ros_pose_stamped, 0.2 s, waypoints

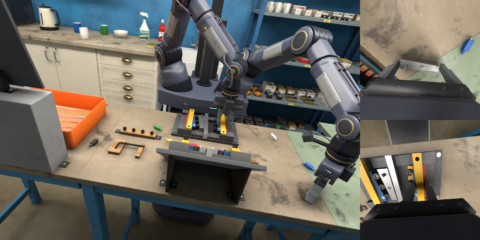R 348 97 55, 0 0 -100, 0 100 0, 27. L 610 378 29, 0 1 -100, -75 66 0, 108. Base. Camera 1085 -26 487, -85 -6 -52, -14 99 10
right_pose: {position: {x: 0.3477, y: 0.0969, z: 0.0555}, orientation: {x: 0.001, y: 1.000, z: 0.001, w: 0.001}}
right_gripper: {position: 0.0267}
left_pose: {position: {x: 0.6099, y: 0.3778, z: 0.0285}, orientation: {x: -0.411, y: 0.912, z: 0.002, w: 0.003}}
left_gripper: {position: 0.1078}
base: {forward: 0.0000, left: 0.0000, turn_left: 0.000}

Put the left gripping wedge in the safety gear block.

right_pose: {position: {x: 0.3475, y: 0.0970, z: 0.0554}, orientation: {x: 0.001, y: 1.000, z: 0.001, w: 0.001}}
left_pose: {position: {x: 0.6093, y: 0.3776, z: 0.0272}, orientation: {x: -0.411, y: 0.912, z: 0.002, w: 0.003}}
